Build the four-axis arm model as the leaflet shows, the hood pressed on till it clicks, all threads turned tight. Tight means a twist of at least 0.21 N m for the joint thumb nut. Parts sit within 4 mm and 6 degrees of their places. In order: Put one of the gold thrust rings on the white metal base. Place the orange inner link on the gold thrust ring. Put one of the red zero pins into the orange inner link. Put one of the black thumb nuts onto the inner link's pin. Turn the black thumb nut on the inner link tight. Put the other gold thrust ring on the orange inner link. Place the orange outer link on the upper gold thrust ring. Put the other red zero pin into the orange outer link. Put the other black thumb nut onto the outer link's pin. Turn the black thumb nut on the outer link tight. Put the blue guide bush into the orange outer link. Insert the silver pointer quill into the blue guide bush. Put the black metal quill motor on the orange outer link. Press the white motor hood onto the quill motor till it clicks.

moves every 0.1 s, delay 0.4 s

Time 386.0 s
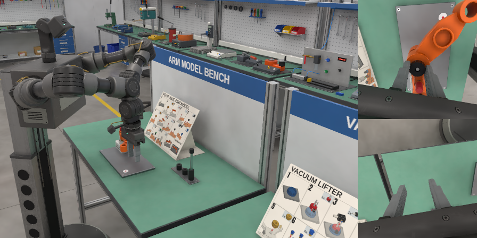C521 R450665577500600500442500581044e404575543 L435683683500600500401500486029e450583733

L500500498500558500500
L500500498500558500500e499495498
L500500499500557500500
L500500499500558500500
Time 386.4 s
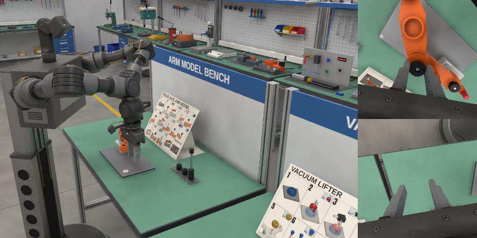C521 R450665577500600500442500581044e404575543 L435683683500600500423500564029e450581732

L500500499500545500500
L500500499500523500500
hold
hold
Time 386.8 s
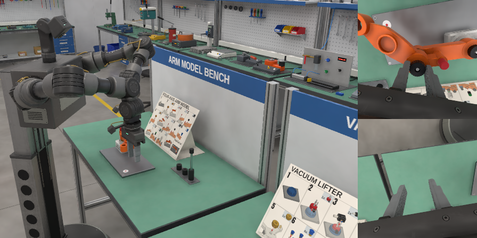C521 R450666577500600500442500581044e404575543 L435683682500600500495500600029e449579731

hold
L500500500500500500510
L500500500500500500508
hold
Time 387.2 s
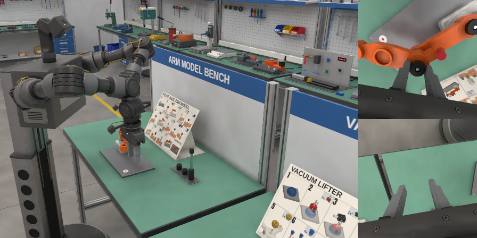C521 R450665577500600500442500581044e404575543 L435683682500600500526500597029e449579731

hold
L499500500500487500500e500498500
L499500500500465500500
L500499500500449500500
L500500500500443500500e501502502
L500500501500443500500
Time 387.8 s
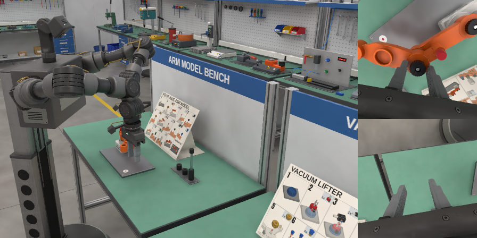C521 R450666577500600500442500581044e404575543 L435683682500600500526500597037e449579731

L500500500500443500500
L500500500499443500500
L500500500499443500500e500503501
L500500501500442500500
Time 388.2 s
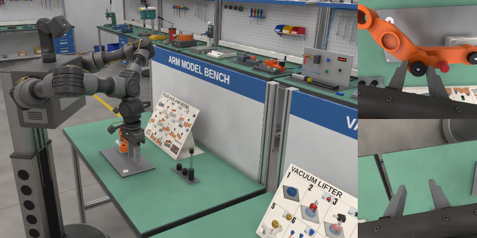C521 R450666577500600500442500581044e404575543 L435683682500600500464500593037e449580731

L500500500500442500500
L500500500500443500500
L499500500500442500500
L500500500500443500500e501502501
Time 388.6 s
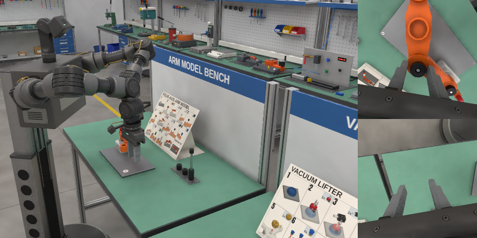C521 R450666577500600500442500581044e404575543 L435683682500600500407500537037e450582732

L500500500500443500500
L500499500500443500500
L499500500500442500500e501503502
L500500500500443500500
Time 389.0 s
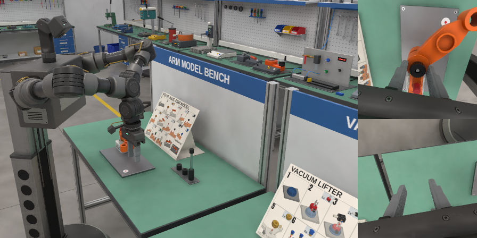C521 R450666577500600500442500581044e404575543 L435683682500600500411500455037e450584733

L500500500500442500500
L500500500500442500500e501502501
L500500500500442500500
L500500500500443500500
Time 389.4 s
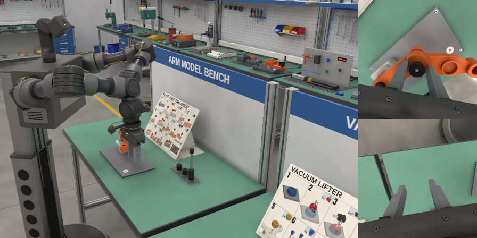C521 R450666577500600500442500581044e404575543 L435683682500600500472500404037e451585734

L500500500500443500500
L500500500500442500500e501502502
L500500500500442500500
L499500500500442500500
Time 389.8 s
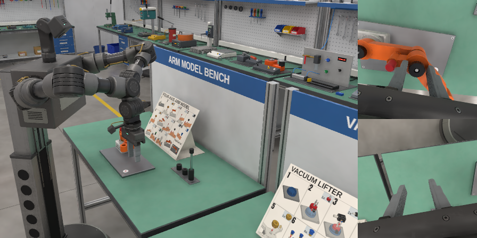C521 R450665577500600500442500581044e404575543 L435683682500600500553500415037e451586734

L499500500500443500500e501502502
L500500500500443500500
L500499500500442500500
L500500500499455500500
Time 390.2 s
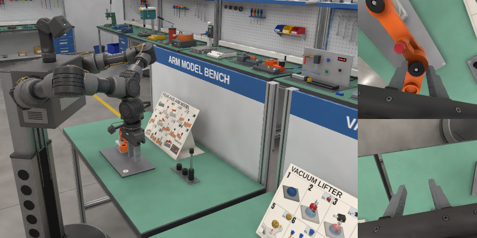C521 R450666577500600500442500581044e404575543 L435683682501600500598499482037e451588734

L500500501499477500500
L500500501500494500500
hold
L499500500500500500463
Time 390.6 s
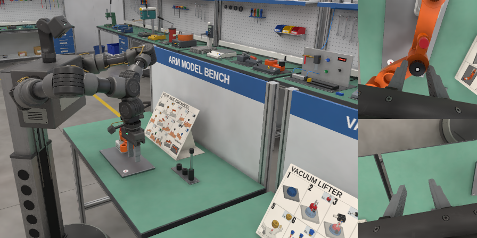C521 R450666577500600500442500581044e404575543 L435683682500600500580499560037e452589735

hold
L500500500
hold
hold
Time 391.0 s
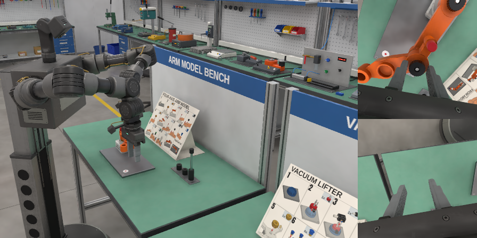C521 R450666577500600500442500581044e404575543 L435683682501600500566500575037e452590735

hold
L500500500500513500500e499495498
L500500500500535500500
L500500500500551500500
L500500500500556500500
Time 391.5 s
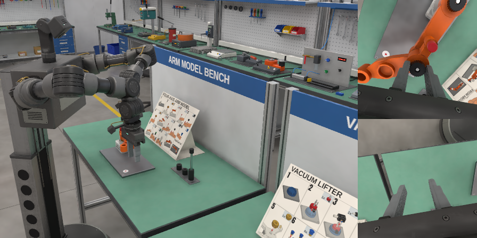C521 R450666577500600500442500581044e404575543 L435683682501600500566500575029e452590735

L501500500500557500500
L501500500500558500500e498494496
L501500500500557500500
L501500500500557499500
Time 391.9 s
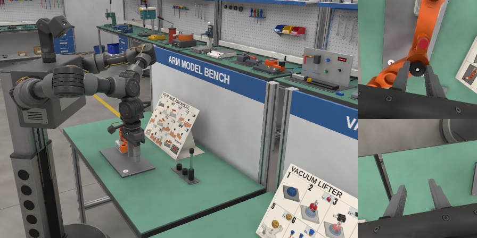C521 R450666577500600500442500581044e404575543 L435683682500600500591500541029e452589735

L501500500500558499500
L501500500500557499500e499495497
L502500500500558499500
L502500500500558499500
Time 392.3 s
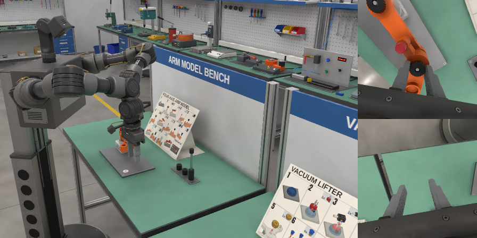C521 R450665577500600500442500581044e404575543 L435683682500600499592500461029e451587735

L502500500500558499500
L502500499500557499500e499494497
L502500499500557499500
L502500499500558499500
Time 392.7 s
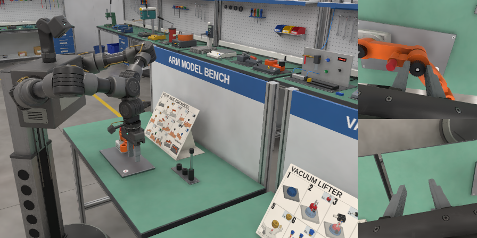C521 R450665577500600500442500581044e404575543 L435683682500600500534500406029e451586734

L502500499500558500500e499495499
L502500499500557500500
L501500499499557499500
L501500499499557499500e499495499
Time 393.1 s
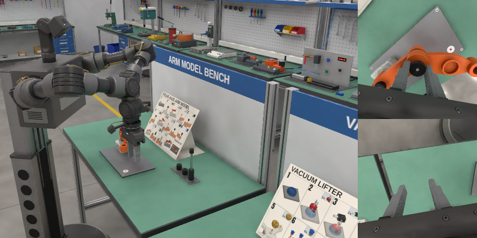C521 R450665577500600500442500581044e404575543 L435683682500600500453500412029e451584733

L501500499500558500500
L501500499500558500500
L501500499500557500500
L501500499500557500500e498494496
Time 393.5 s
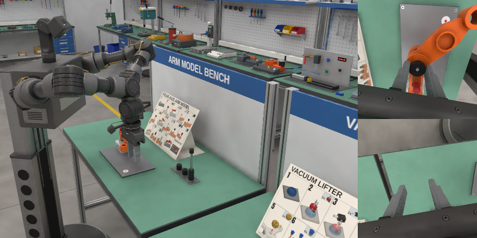C521 R450665577500600500442500581044e404575543 L435683683500600500403500475029e450583733

L500500499500558500500
L500500499500557500500
L500500499500558500500
L500500499500558500500e499495498
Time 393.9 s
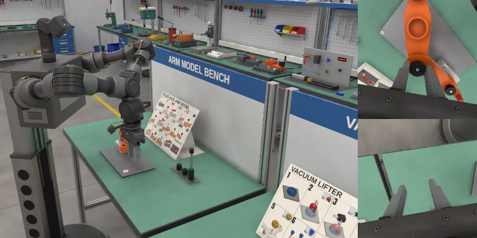C521 R450665577500600500442500581044e404575543 L435683683500600500411500546029e450582732

L500500499500545500500
L500500499500523500500
hold
hold
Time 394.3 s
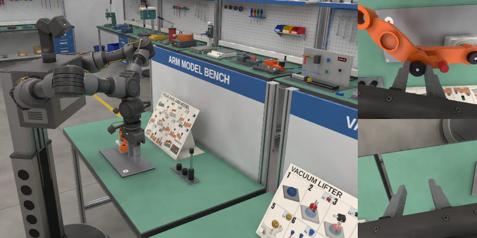C521 R450666577500600500442500581044e404575543 L435683682500600500485500599029e449580731

hold
L500500500500500500510
L500500500500500500508
hold
